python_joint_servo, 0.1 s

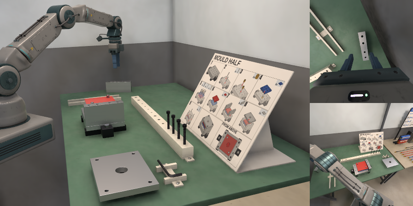R joints -1 52 -1 50 1 78 66, 733 3 1003, 0 0 -100, 92 40 0, 50. Torso joints 509. Base. Camera -532 -1006 1263, 82 50 -29, 51 -86 -3
arm.servo_j([-0.015, 0.907, -0.022, 0.874, 0.015, 1.361, 1.154])
arm.gripper.move(0.050)
torso.move(0.509)
base.move(0.000, 0.000, 0.000)

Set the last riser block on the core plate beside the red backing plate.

arm.servo_j([-0.025, 0.980, -0.025, 0.862, 0.021, 1.302, 1.173])
